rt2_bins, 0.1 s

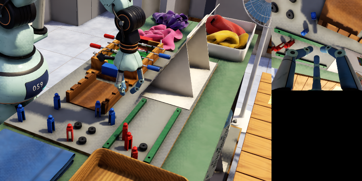R 480 -61 131, 0 1 -100, 15 99 1, 24, tips 0 -20 147, 17 10 146, -18 10 147. Base. Camera 885 -962 726, -32 79 -52, 91 41 6

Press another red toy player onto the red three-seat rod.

0 137 108 126 128 128 103 212 128 128 128 128 128 128 128 128 128 128 128 128
